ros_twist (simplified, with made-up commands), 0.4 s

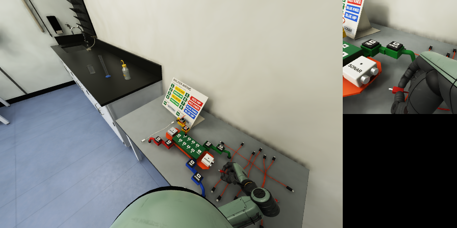R 364 -308 39, 25 43 -87, 84 -54 -2, 0, tips 22 41 128, 24 69 130, 8 52 82, -13 49 73. Base. Head 0 44. Camera 113 0 772, 72 0 -69, 0 -100 0

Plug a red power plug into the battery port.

twist: {linear: {x: -0.141, y: -0.013, z: 0.104}, angular: {x: -0.32, y: -0.03, z: 0.06}}
gripper: {position: 0.000}
thumb: {thumb_x: 0.002, thumb_y: 0.010, thumb_z: -0.006}
index: {index_x: 0.001, index_y: -0.007, index_z: -0.001}
middle: {middle_x: 0.000, middle_y: 0.003, middle_z: -0.011}
ring: {ring_x: 0.000, ring_y: 0.005, ring_z: -0.010}
cmd_vel: {linear: {x: 0.000, y: 0.000}, angular: {z: 0.000}}
head: {pan: 0.00, tilt: 0.00}
